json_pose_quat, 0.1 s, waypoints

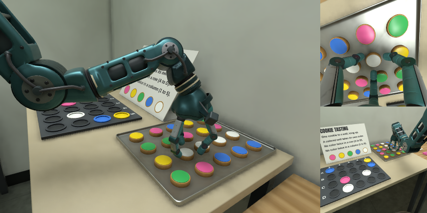R 504 -250 34, 0 0 -100, -54 84 0, 53, tips 0 -35 152, 30 17 153, -30 17 153. Base. Camera 140 -502 296, 67 66 -33, 72 -70 5
{"arm": {"position": [0.504, -0.250, 0.034], "rotation": [0.001, 0.280, -0.960, -0.001], "gripper": 0.053, "thumb": [0.000, -0.035, 0.152], "index": [0.030, 0.017, 0.153], "middle": [-0.030, 0.017, 0.153]}, "base": [0.000, 0.000, 0.000]}

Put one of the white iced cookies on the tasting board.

{"arm": {"position": [0.504, -0.250, 0.026], "rotation": [-0.001, 0.277, -0.961, 0.002]}, "base": [0.000, 0.000, -0.001]}
